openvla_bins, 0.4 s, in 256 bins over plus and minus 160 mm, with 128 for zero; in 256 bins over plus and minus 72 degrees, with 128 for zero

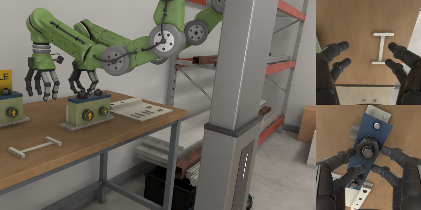R -317 -63 1244, -8 96 27, -97 -13 18, 45, tips 16 -31 147, 18 30 147, -18 12 142, -18 -12 143. L -419 -39 1046, -8 96 25, 82 21 -53, 70, tips 18 43 146, 18 -43 146, -18 -43 146, -18 43 147. Base. Camera 426, 9 -96 -25

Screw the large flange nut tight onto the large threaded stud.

152 100 142 129 116 126 107 129 130 128 128 127 129 128 135 129 128 121 129 128 128 128 128 128 128 141 128 128 128 128 128 128 128 128 128 128 128 128 128 128 128
